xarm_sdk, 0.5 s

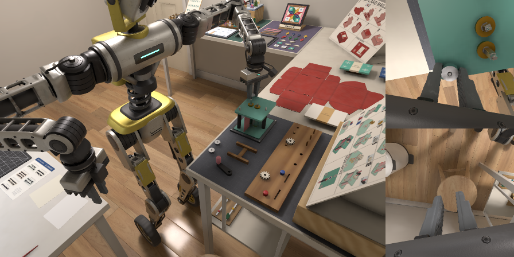R 301 -358 194, 0 0 -100, -50 87 0, 20. L 279 365 123, 0 -1 -100, -30 -95 0, 24. Base. Camera 763 -420 715, -57 50 -65, 71 70 -8
right.set_servo_cartesian([301.1, -357.9, 194.3, 179.9, 0.1, -150.2])
right.set_gripper_position(154)
left.set_servo_cartesian([279.3, 364.6, 123.0, 179.8, -0.3, -17.6])
left.set_gripper_position(183)
base.move(0.0, 0.0, 0.0)

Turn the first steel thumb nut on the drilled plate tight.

right.set_servo_cartesian([300.9, -357.9, 194.2, 179.9, 0.1, -150.2])
left.set_servo_cartesian([279.3, 364.5, 123.0, 179.8, -0.3, -23.3])
left.set_gripper_position(260)
base.move(0.0, -0.1, 0.0)
